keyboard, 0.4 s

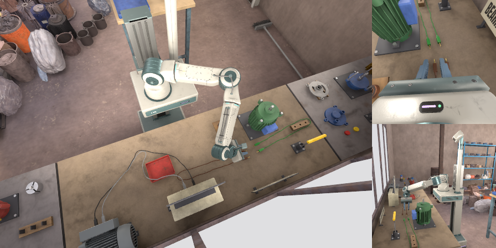R 344 985 269, 73 64 22, 29 0 -96, 28. Base. Camera 1044, 2 92 40, 100 -2 0

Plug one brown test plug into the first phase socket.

> d1 f3 q1
